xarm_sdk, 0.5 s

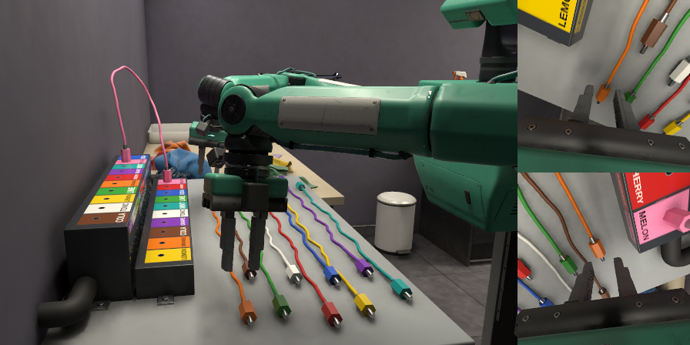R 664 -246 69, 10 -21 -97, 97 -18 14, 29. L 653 305 67, 10 19 -98, -97 -22 -14, 30. Base. Camera 727 880 335, -16 -96 -23, -99 17 0
right.set_servo_cartesian([664.1, -246.5, 69.0, 171.6, 10.8, 78.1])
right.set_gripper_position(228)
left.set_servo_cartesian([652.9, 305.0, 66.7, -171.8, 9.0, -75.8])
left.set_gripper_position(228)
base.move(0.0, 0.0, 0.0)

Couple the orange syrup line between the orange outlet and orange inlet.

right.set_servo_cartesian([662.7, -243.4, 43.9, 179.8, 27.9, 90.3])
left.set_servo_cartesian([649.7, 337.5, 43.0, -179.3, 27.3, -88.0])
